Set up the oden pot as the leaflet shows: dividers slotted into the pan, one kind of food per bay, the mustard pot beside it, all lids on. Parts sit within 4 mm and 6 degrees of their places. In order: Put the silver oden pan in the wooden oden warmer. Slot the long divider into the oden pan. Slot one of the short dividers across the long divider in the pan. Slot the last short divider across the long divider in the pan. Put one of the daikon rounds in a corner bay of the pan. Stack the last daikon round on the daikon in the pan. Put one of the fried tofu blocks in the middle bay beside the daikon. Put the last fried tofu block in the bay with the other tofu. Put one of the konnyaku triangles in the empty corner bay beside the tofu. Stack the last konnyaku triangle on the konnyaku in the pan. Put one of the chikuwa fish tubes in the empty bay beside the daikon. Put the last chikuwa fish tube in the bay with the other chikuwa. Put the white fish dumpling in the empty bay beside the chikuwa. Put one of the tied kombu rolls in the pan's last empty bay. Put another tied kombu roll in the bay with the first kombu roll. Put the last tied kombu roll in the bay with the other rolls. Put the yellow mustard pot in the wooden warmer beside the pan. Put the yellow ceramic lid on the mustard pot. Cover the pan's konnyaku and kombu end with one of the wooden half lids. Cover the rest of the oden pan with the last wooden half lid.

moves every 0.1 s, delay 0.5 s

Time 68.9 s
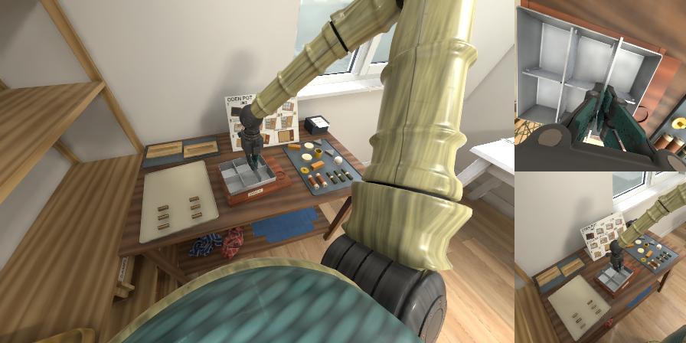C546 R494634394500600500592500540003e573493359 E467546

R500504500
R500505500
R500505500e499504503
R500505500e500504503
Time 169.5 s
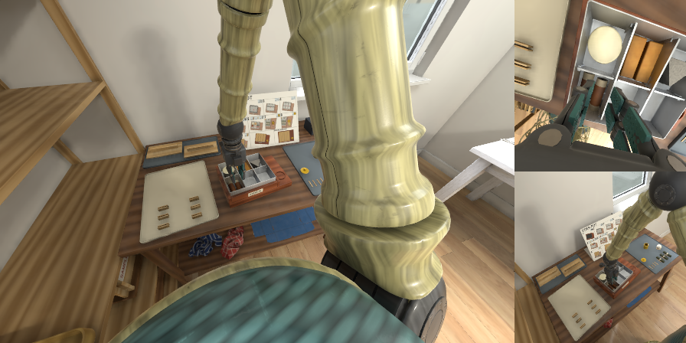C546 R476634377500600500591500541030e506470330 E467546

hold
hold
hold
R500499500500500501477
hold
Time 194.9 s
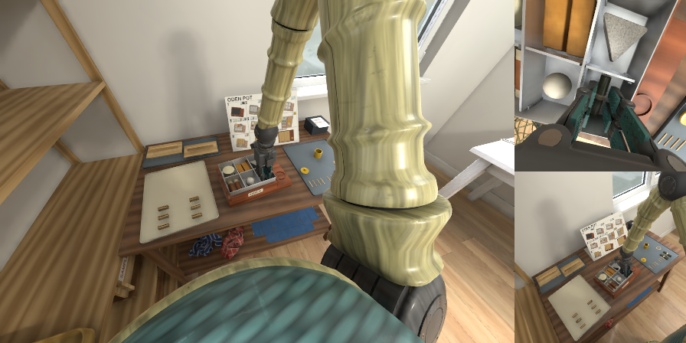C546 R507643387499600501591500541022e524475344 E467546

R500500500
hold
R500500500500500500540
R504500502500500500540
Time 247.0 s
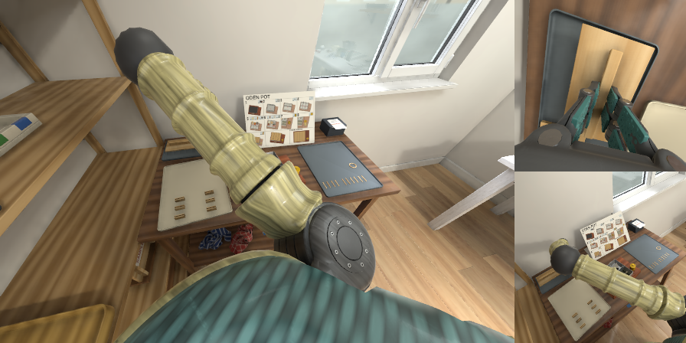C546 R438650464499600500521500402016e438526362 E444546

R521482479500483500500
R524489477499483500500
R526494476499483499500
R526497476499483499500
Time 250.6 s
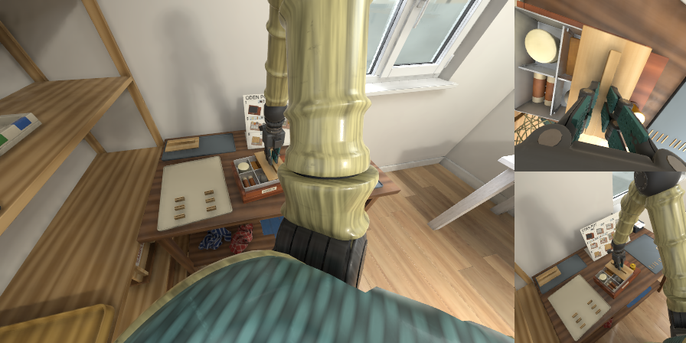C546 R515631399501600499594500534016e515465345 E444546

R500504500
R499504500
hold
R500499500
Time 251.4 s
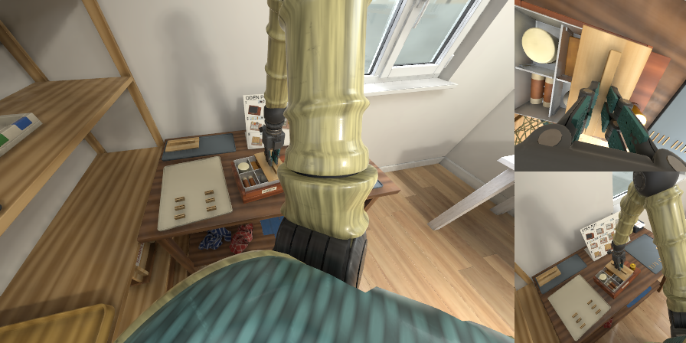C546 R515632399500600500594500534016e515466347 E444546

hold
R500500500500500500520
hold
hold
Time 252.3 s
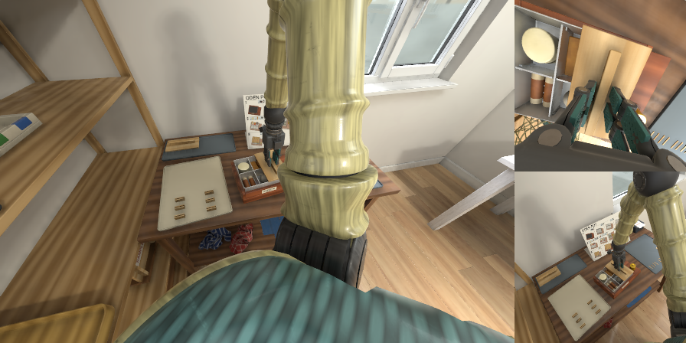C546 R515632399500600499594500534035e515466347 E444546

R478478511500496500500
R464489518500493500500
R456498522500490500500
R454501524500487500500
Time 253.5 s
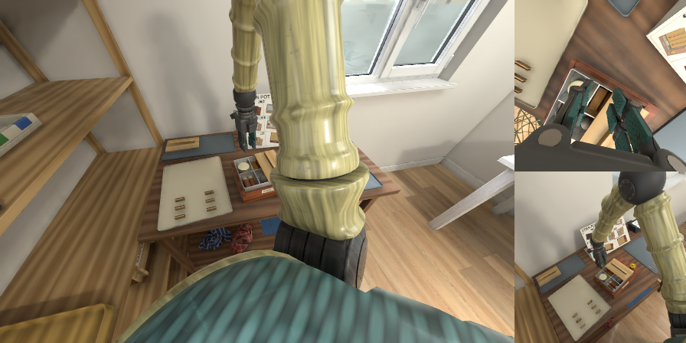C546 R485622414501600499581500558036e501467345 E444546

R454501523501484501500e483518516
R454500523501484501500e482519515
R453500523500484501500
R454501523500484501500
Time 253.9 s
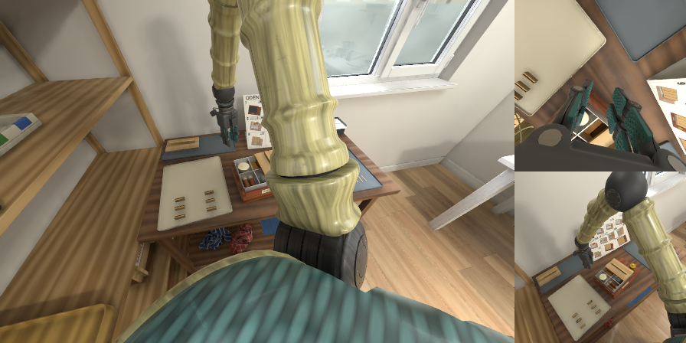C546 R464622425501600500564500576036e494473352 E444546

R454501523501484501500
R454500523501484501500
R453500523501484501500
R454501523501484501500
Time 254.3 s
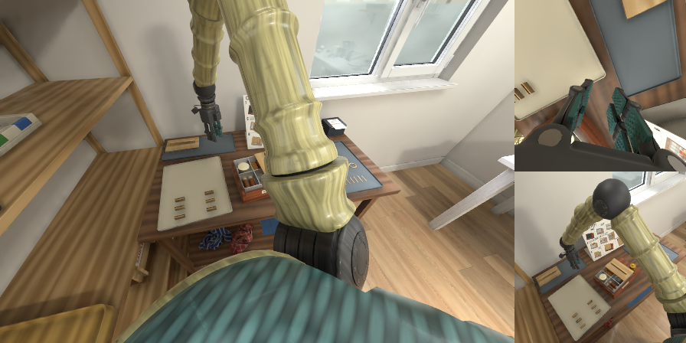C546 R444623435501600500544500590036e486482359 E444546

R454501523500484501500
R454500523500484501500
R455503523501485501500
R456510522501486501500
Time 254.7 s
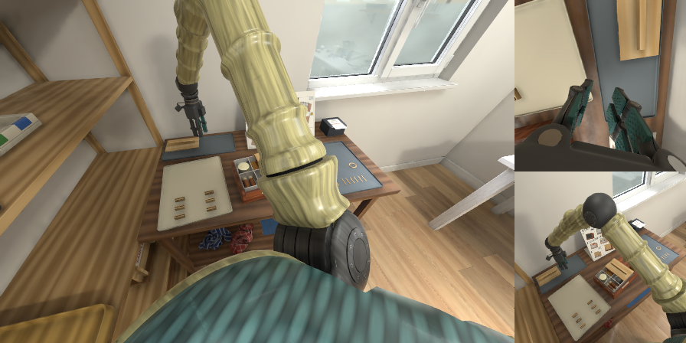C546 R423623446501600499520500598036e479493367 E444546

R462519519501489501500
R475530513501492501500
R488534506501495501500
R496527502
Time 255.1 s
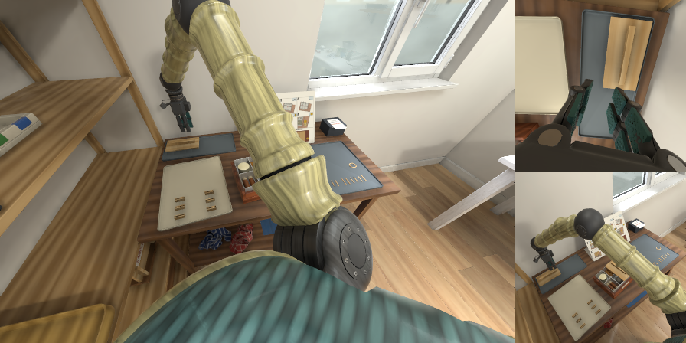C546 R405623455500600499499501600036e470508374 E444546

R499516500
R500506499
hold
hold
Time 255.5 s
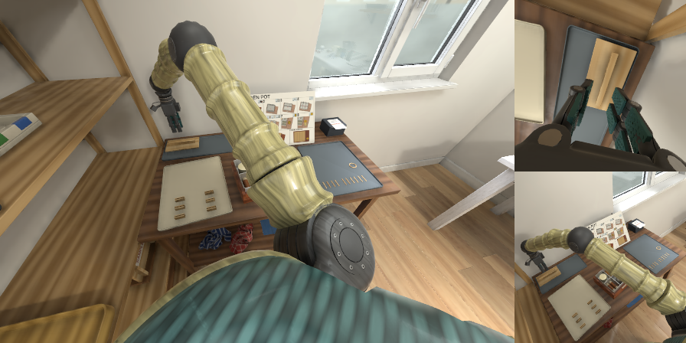C546 R387631464500600499479501598036e459527380 E444546

R500509502500501500500
R500519504500502500500
R500528504500503500500
R499528503
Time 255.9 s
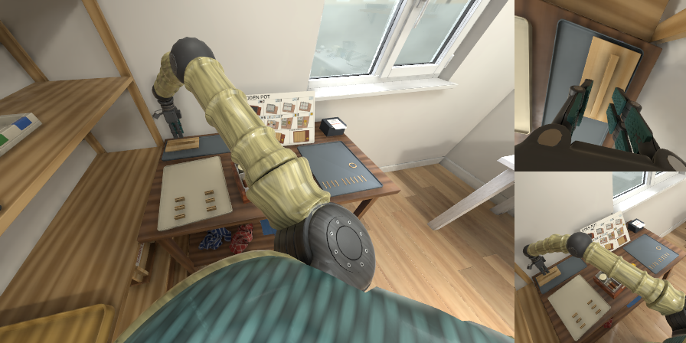C546 R386639465500600500477500597036e458533381 E444546

R500522500500501500500
R500514499
R499506499
hold
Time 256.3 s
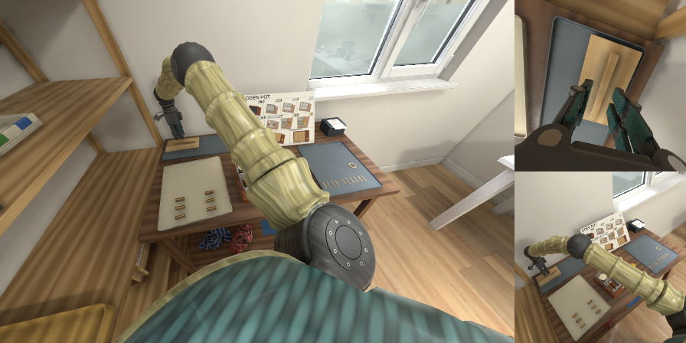C546 R386644466500600500478500598036e457536382 E444546

hold
hold
hold
R500499500500500500472
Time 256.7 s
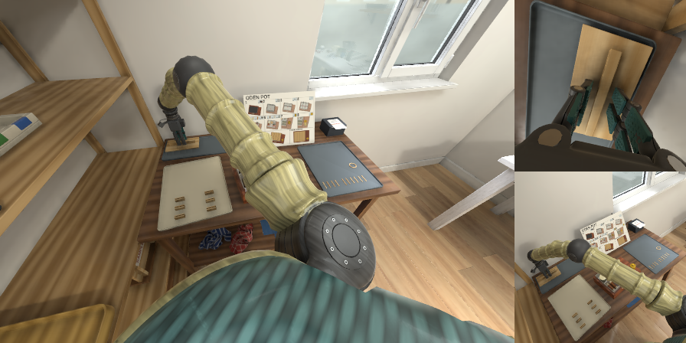C546 R386654467500600500481500598036e455543384 E444546

hold
hold
R500500499
hold
hold
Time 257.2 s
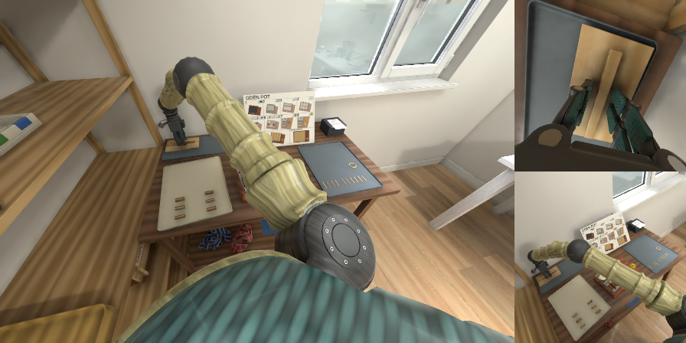C546 R386654467500600500481500598036e455544384 E444546

R500498499
R500491499
R500480499
R501467498500501500500
R504457497500503500500
R510453492500506499500
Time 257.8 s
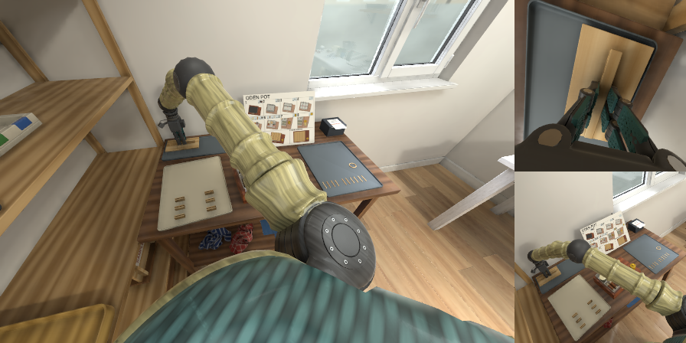C546 R386654467500600500480500598016e455544384 E444546

R518454486500510499500
R526460480500513500500
R533468475499515500500e519448480
R537476472499517499500e518451478
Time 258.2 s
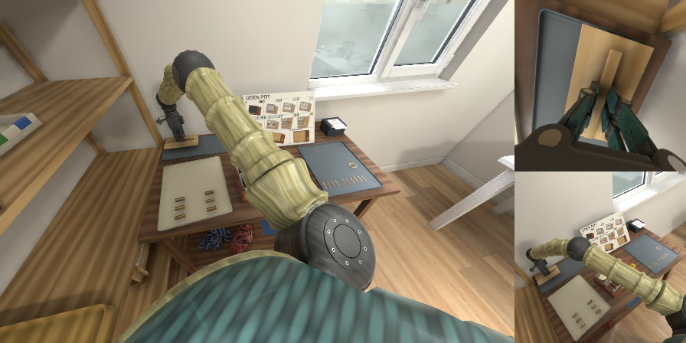C546 R386647467499600500481500598016e456538382 E444546

R539483470500518499500e519455478
R541490469500517499500e519460478
R543494468499517499500e517464478
R543497468499517499500
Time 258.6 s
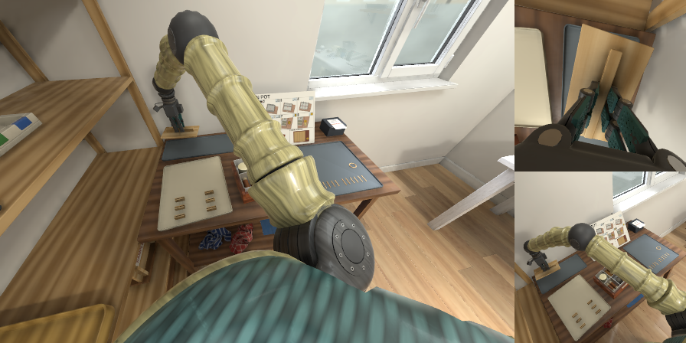C546 R393628461499600501495499600016e463518377 E444546

R542499468499517499500
R542500468499517499500
R543499468499517499500
R543499468499517499500
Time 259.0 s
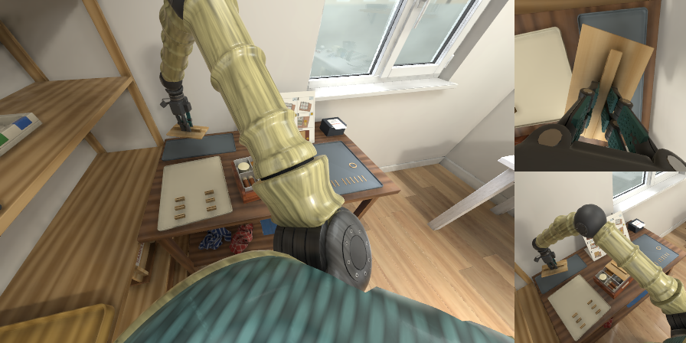C546 R410620448499600501521499598016e472497367 E444546

R542500469500517499500
R542500469500518499500
R542500468499517499500
R542500468499517500500
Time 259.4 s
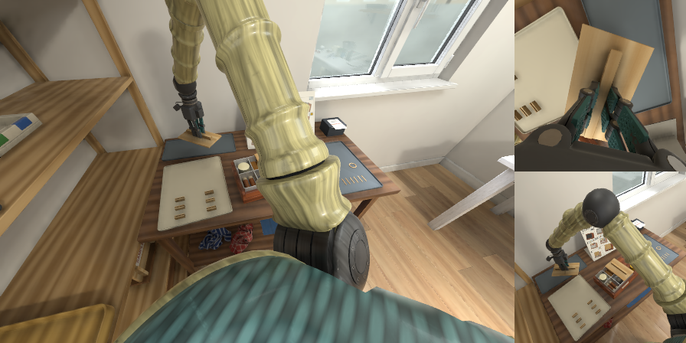C546 R426620436499600500543500590016e479484358 E444546

R542500469500517500500
R542500469500517499500
R542499468499517499500
R542500468499516499500
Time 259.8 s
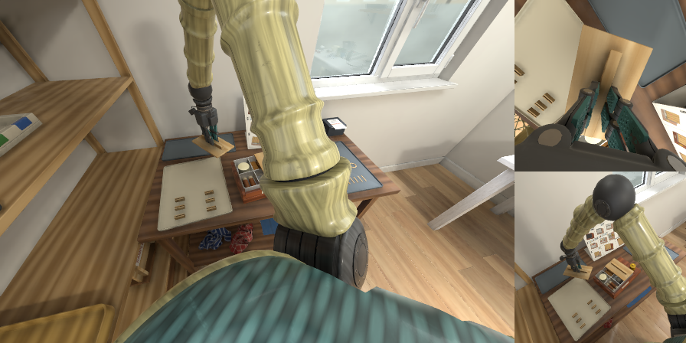C546 R445620422499600500565500576016e485474348 E444546

R541502469500513499500
R537507473500509499500
R530511477499506499500
R519515486499503499500
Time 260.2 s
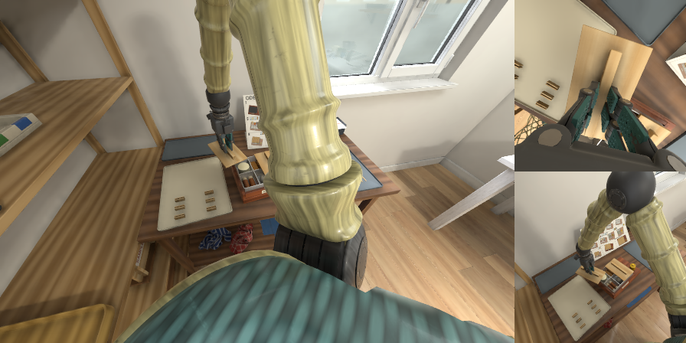C546 R466621406499600500584501554016e491466339 E444546

R508515494
R501509499
hold
R500499499
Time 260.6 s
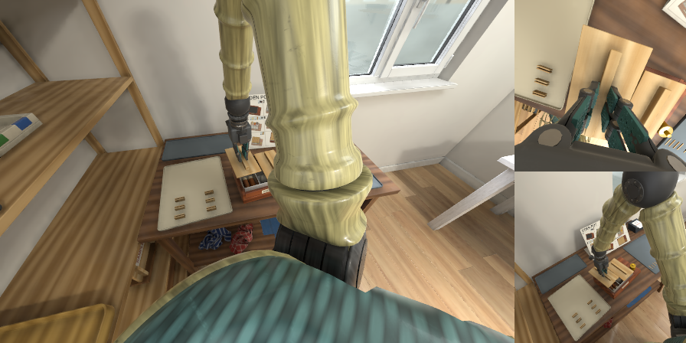C546 R483622393499600500593500536016e498461333 E444546

hold
hold
R501503500
R502507500
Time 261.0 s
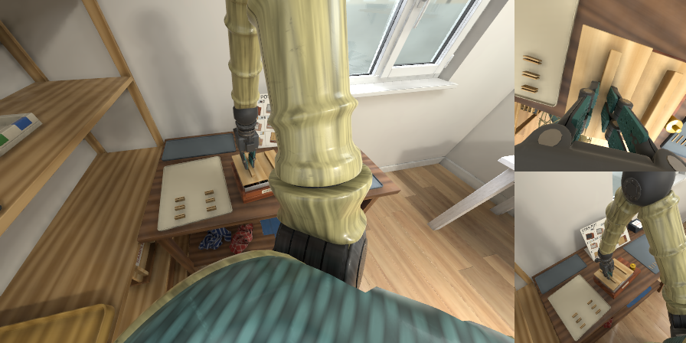C546 R489628389500600499594500533016e499462336 E444546

R502508500501500501500
R502506501
R501502500
hold
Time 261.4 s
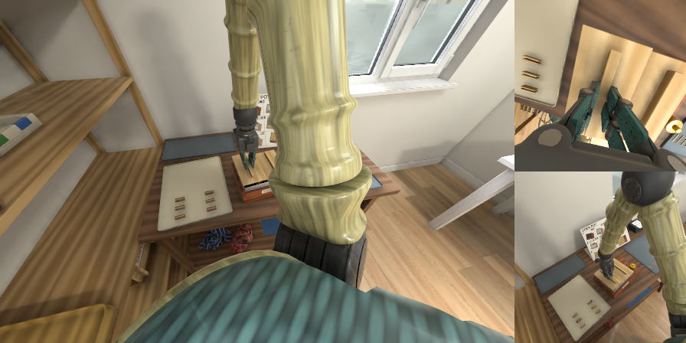C546 R489628389500600500594500533016e499462336 E444546

hold
hold
R500500500
R500502500
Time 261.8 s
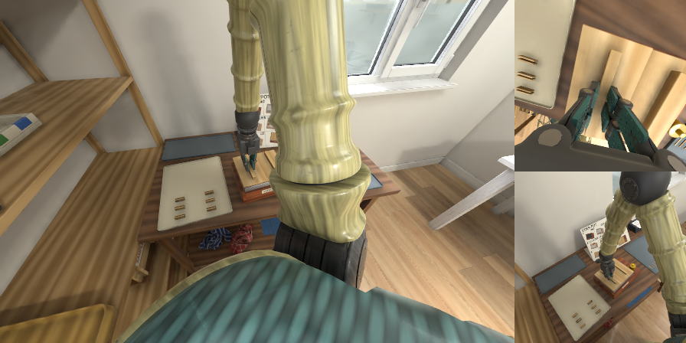C546 R490631389499600500594501533016e500464340 E444546

R500504499
R500504499
R500504499
hold
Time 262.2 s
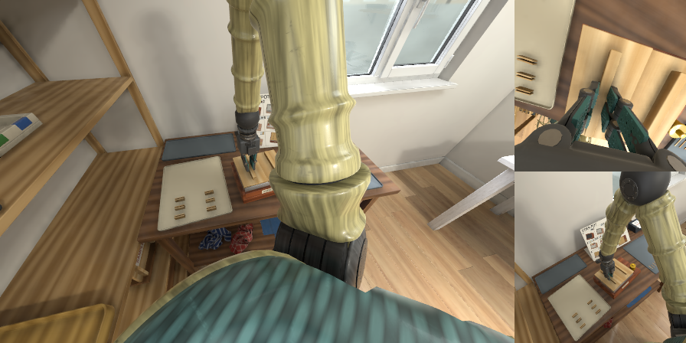C546 R490631390499600500594501533016e500464340 E444546

R500499500
hold
hold
hold
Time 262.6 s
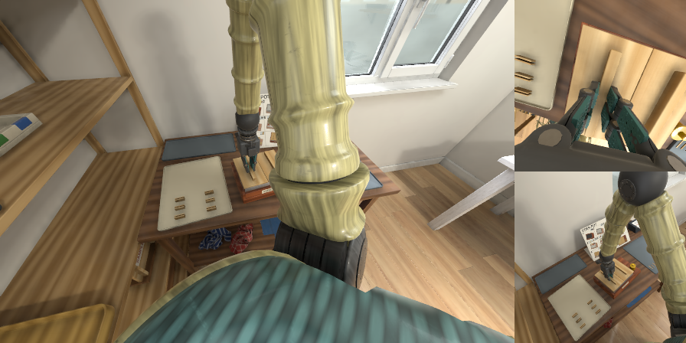C546 R490633389499600500594501533016e500465341 E444546

hold
hold
R500500499500500500520
hold
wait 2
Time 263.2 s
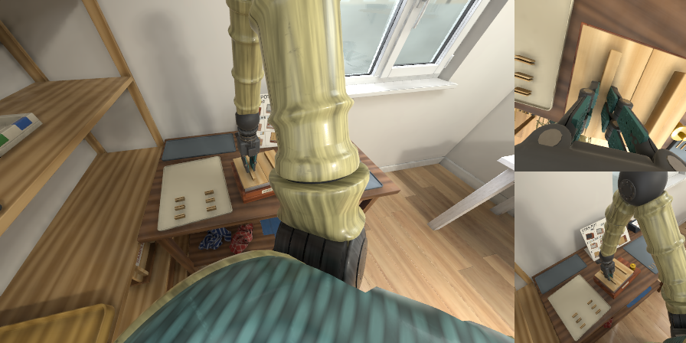C546 R490633390499600500594501533016e500465342 E444546

R500498500
R500492500
R499484500
R499475499
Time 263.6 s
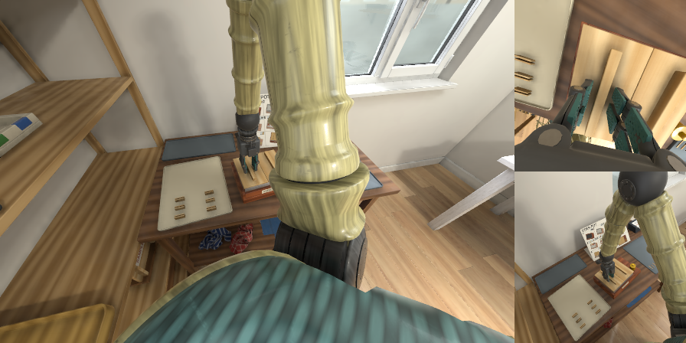C546 R490633389499600500594501533036e500465342 E444546

R500468499
R501460499
R500456500
R499459500
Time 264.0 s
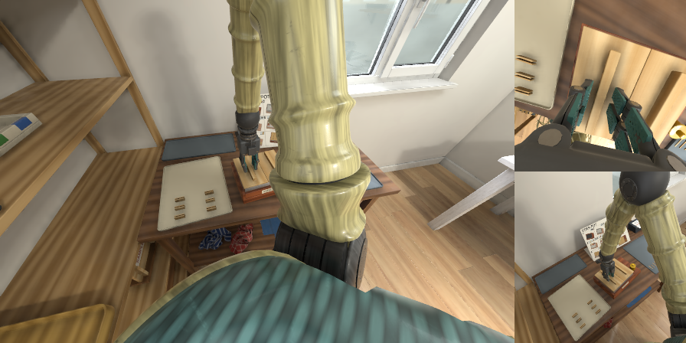C546 R490631389499600500594501533036e500464340 E444546

R500465500
R500475501
R500484500
hold
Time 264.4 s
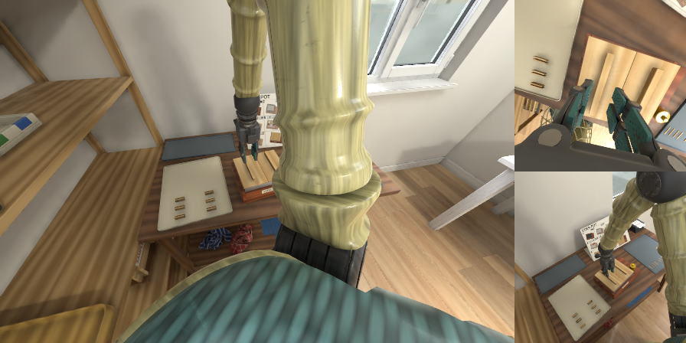C546 R490615389499600501594501533036e503458327 E444546

hold
R500500500
hold
hold
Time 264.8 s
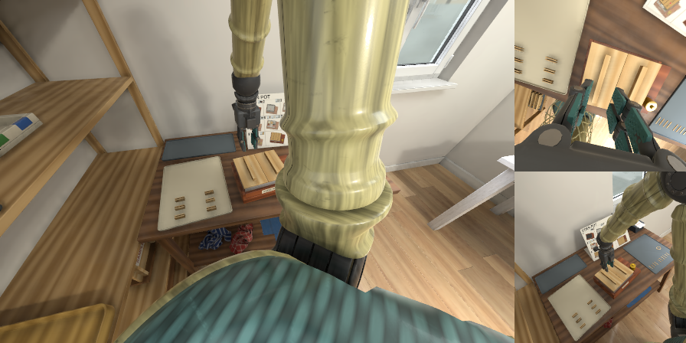C546 R490602390499600501594500533036e506452313 E444546

hold
hold
hold
hold
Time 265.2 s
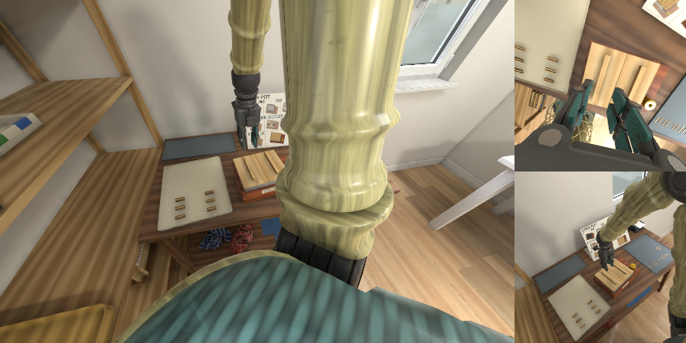C546 R490601390499600500594500533036e506452311 E444546

hold
hold
hold
hold
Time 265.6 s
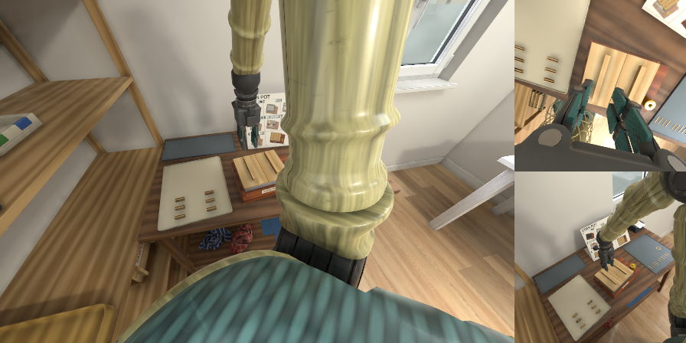C546 R490601390499600500594500533036e506452311 E444546

hold
hold
hold
hold
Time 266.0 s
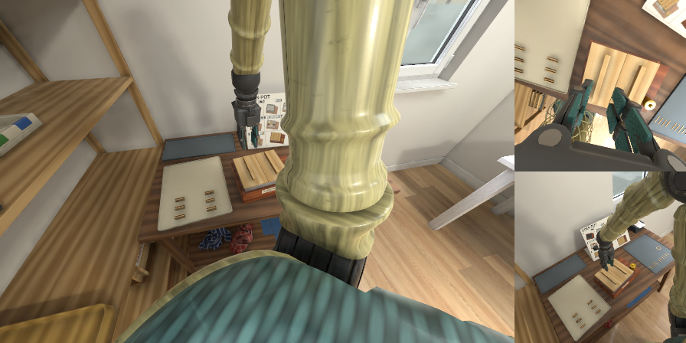C546 R490601390499600500594500533036e506452312 E444546

done
